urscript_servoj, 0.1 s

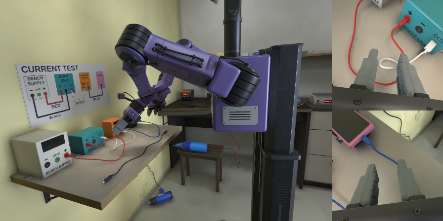R joints 134 29 38 129 42 98 112, 468 -243 109, 47 -55 -69, -76 -65 0, 32. L joints 118 11 55 108 38 93 98, 542 63 109, 66 30 -69, 43 -90 2, 32. Torso joints 688. Base. Camera 145 784 360, 22 -95 -22, -98 -21 -7
servoj([2.3336, 0.5016, 0.6645, 2.2468, 0.7369, 1.7034, 1.9549]) # right
rq_move(169) # right
servoj([2.0596, 0.1988, 0.9683, 1.8768, 0.6638, 1.6292, 1.7040]) # left
rq_move(169) # left
set_torso([0.688])
set_base([0.000, 0.000, 0.0000])

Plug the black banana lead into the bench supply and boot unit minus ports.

servoj([2.2406, 0.3765, 0.7719, 2.1432, 0.9086, 1.9220, 2.0933]) # right
servoj([2.1064, 0.3095, 0.8919, 1.9557, 0.7146, 1.7844, 1.8104]) # left
set_base([0.000, 0.000, 0.0002])
